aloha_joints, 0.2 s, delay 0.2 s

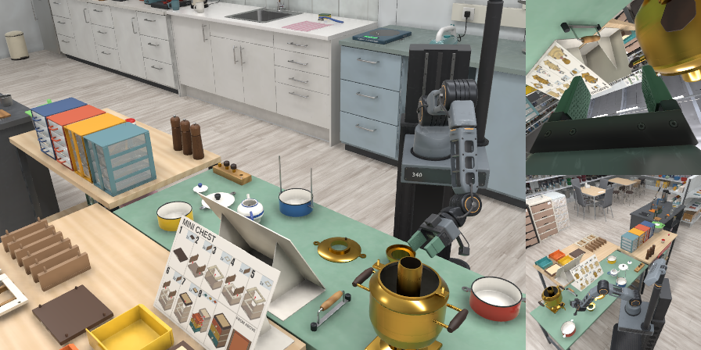R joints -11 55 94 -107 49 -12, 655 -24 903, 66 -61 -44, 75 57 33, 71. Torso joints 539. Base. Camera 2007 -72 1816, -85 -26 -45, -27 96 -6
[-0.190, 0.952, 1.646, -1.870, 0.861, -0.205, 0.76, 0.539, 0.000, 0.000, 0.000]

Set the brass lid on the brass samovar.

[-0.141, 0.883, 1.702, -1.629, 0.817, -0.177, 0.91, 0.539, 0.000, 0.000, 0.000]
